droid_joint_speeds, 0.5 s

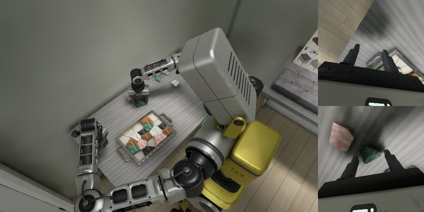R joints 85 14 -104 65 92 -75 101, 530 -68 832, 0 0 -100, -76 -65 0, 68. L joints 76 55 -82 97 -98 89 -120, 460 279 882, -1 0 -100, 32 -95 0, 59. Torso joints 390. Base. Camera 16 412 1766, 35 -46 -82, -79 -62 0

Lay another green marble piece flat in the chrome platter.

[-0.03, -0.01, 0.00, -0.02, -0.01, 0.02, 0.00, 0.74, 0.00, 0.00, 0.00, 0.00, 0.00, 0.00, 0.00, 0.47, 0.000, 0.000, 0.000, 0.000]
